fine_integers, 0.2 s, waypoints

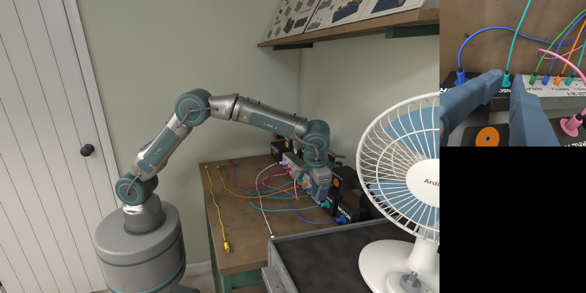R 680 -184 98, 22 24 -95, 7 96 26, 16. Base. Camera 268 -860 568, 11 93 -35, 99 -14 -7
67970,-18358,9768,1374,29048,3765,1633,0,0,0

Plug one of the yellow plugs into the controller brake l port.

64180,-18888,14848,4095,28793,3760,1932,-8,1,0
